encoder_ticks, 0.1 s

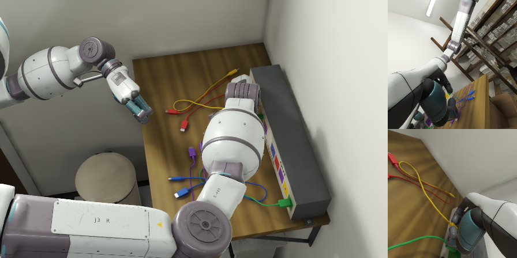R joints 86 12 -92 79 66 -35 -23, 750 238 49, 40 5 -92, 4 100 7, 1, tips 24 42 133, 27 71 136, 9 56 78. L joints -8 21 17 134 90 -66 -67, 420 185 115, 43 -50 -76, -26 73 -63, 6, tips 24 -39 133, 26 -77 135, 9 -55 93. Torso joints 533. Base. Camera 418 -640 1205, 10 58 -81, 98 -18 -1
3026,2188,1004,2942,2796,1649,1789,1,24,42,133,27,71,136,9,56,78,1961,2292,2244,3569,3077,1299,1289,6,24,-39,133,26,-77,135,9,-55,93,533,0,0,2048

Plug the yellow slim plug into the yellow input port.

3026,2185,1004,2933,2802,1651,1781,0,25,53,128,29,60,130,9,56,78,1962,2292,2244,3568,3077,1299,1289,6,24,-40,133,27,-77,136,9,-55,93,533,0,0,2048
